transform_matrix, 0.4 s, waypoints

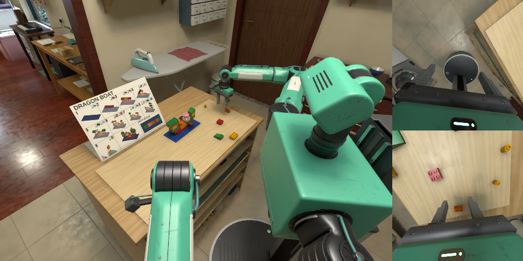R 281 -683 93, 0 1 -100, 76 -65 0, 49. L 412 176 253, 0 0 -100, 10 -99 0, 110. Base. Camera 354 414 792, 6 -76 -65, -99 -10 3
right matrix: 0.653 0.757 0.004 0.281 0.757 -0.653 0.009 -0.683 0.009 -0.003 -1.000 0.093; gripper: 0.049
left matrix: 0.995 0.101 -0.003 0.412 0.101 -0.995 0.001 0.176 -0.003 -0.001 -1.000 0.253; gripper: 0.110
base: 0.000 0.000 0.000

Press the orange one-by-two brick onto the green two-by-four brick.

right matrix: 0.671 0.741 0.002 0.235 0.741 -0.671 0.003 -0.725 0.003 -0.001 -1.000 0.057
left matrix: 0.995 0.101 -0.002 0.412 0.101 -0.995 0.000 0.176 -0.002 0.000 -1.000 0.253
